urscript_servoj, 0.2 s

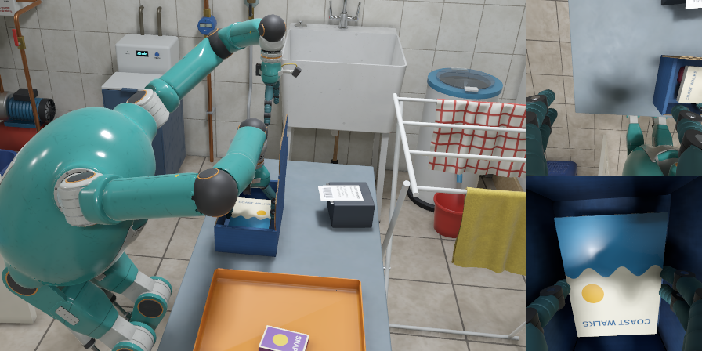R joints 134 48 -81 108 106 -86 -92, 441 -10 55, 0 0 -100, -100 0 0, 98, tips 0 -58 146, 12 58 147, -12 58 147. L joints 147 84 -78 101 -61 110 -35, 458 257 235, 0 0 -100, 0 -100 0, 126, tips 0 75 145, 12 -74 147, -12 -74 147. Torso joints 305. Base. Camera 597 -1229 902, -9 85 -51, 99 11 2
servoj([2.3398, 0.8373, -1.4201, 1.8785, 1.8469, -1.5083, -1.5990]) # right
rq_move(56) # right
set_thumb([0.000, -0.058, 0.146]) # right
set_index([0.012, 0.058, 0.147]) # right
set_middle([-0.012, 0.058, 0.147]) # right
servoj([2.5736, 1.4706, -1.3691, 1.7708, -1.0570, 1.9285, -0.6158]) # left
rq_move(0) # left
set_thumb([0.000, 0.075, 0.145]) # left
set_index([0.012, -0.074, 0.147]) # left
set_middle([-0.012, -0.074, 0.147]) # left
set_torso([0.305])
set_base([0.000, 0.000, 0.0000])

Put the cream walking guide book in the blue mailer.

servoj([2.3377, 0.8373, -1.4207, 1.8795, 1.8443, -1.5064, -1.5987]) # right
rq_move(86) # right
set_thumb([0.000, -0.040, 0.147]) # right
set_index([0.012, 0.044, 0.148]) # right
set_middle([-0.012, 0.044, 0.148]) # right
